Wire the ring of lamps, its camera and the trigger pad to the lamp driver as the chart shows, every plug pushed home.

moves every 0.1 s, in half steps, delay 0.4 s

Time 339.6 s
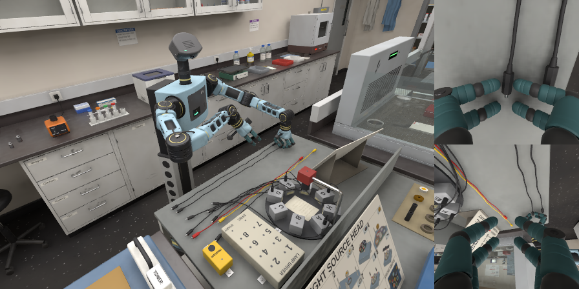C531 R541641492561578518472500596024t519480631i519520631m481519631r481480631e460604423 L596691547501600500435500576014t519515609i519485609m481485609r481515609e543628603

Lm500505500r500495500
Lt500499500i500502499m500501499r500499499
Lt500496498i500507496m500505496r500495496
Lt500493496i500512493m500509492r500491492
Lt500493495i500511492m500510491r500490491
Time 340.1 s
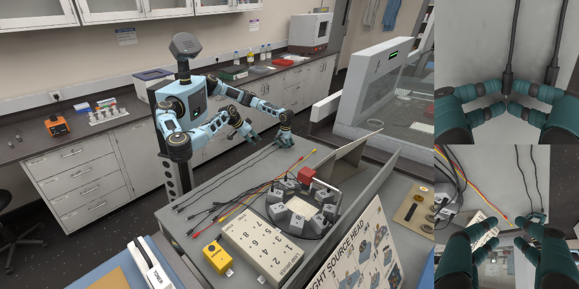C531 R541641492561578518472500596024t519480631i519520631m481519631r481480631e460604423 L596691547500600500435501576011t519514608i519487608m481492609r481507609e543628603

Lt500493496i500511493m500510492r500490492
hold
Lt500493496
hold
hold
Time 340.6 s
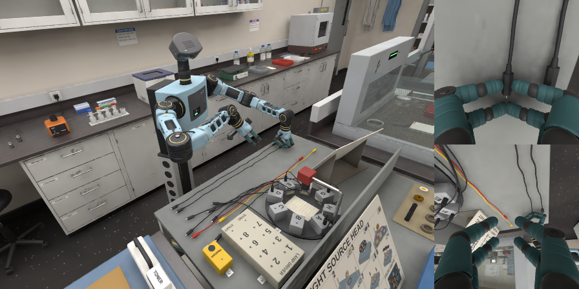C531 R541641492561578518472500596024t519480631i519520631m481519631r481480631e460604423 L596692547500600500435500576007t519513607i519489607m481494607r481505607e543628603

L499490503
L496480501
L496470499498498501500
L495466497492496503500
L492464494485492505500
L488464489477488508500
L483466487472484510500e496498531
L482466485466480512500
